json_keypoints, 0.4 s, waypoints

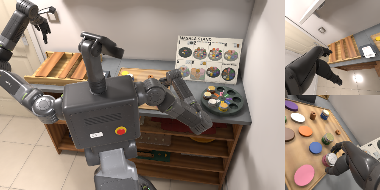R 370 -372 45, 0 0 -100, 99 15 0, 60, tips 15 9 125, 24 83 125, 6 84 126, -10 40 66, -22 39 60. L 493 242 465, 0 0 -100, -100 2 0, 96, tips 15 12 123, 21 -106 124, 4 -106 125, -13 -107 122, -28 -104 102. Base. Camera -759 -54 1053, 74 -12 -66, -20 -98 -5
{"right": {"points": [370.5, -371.6, 165.0, 330.9, -377.7, 45.2, 409.4, -365.7, 44.9], "thumb": [14.5, 9.1, 124.5], "index": [23.7, 83.3, 125.4], "middle": [6.2, 83.9, 125.6], "ring": [-9.6, 40.4, 66.3], "little": [-21.7, 38.9, 60.0]}, "left": {"points": [492.7, 242.6, 585.5, 435.3, 243.6, 465.2, 551.3, 241.3, 465.8], "thumb": [15.1, 12.0, 123.1], "index": [21.1, -105.7, 124.2], "middle": [4.0, -106.2, 125.3], "ring": [-12.5, -106.9, 121.5], "little": [-28.1, -104.4, 102.2]}, "base": [0.0, 0.0, 0.000]}

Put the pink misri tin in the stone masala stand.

{"right": {"points": [370.5, -371.4, 165.4, 338.7, -376.2, 45.5, 401.5, -366.7, 45.3], "thumb": [14.6, 17.6, 124.6], "index": [23.7, 74.6, 125.4], "middle": [6.2, 74.2, 125.7], "ring": [-9.6, 40.5, 66.3], "little": [-21.5, 38.9, 60.1]}, "left": {"points": [492.8, 242.5, 585.5, 435.4, 243.5, 465.2, 551.3, 241.2, 465.7]}, "base": [-0.2, 0.0, 0.000]}
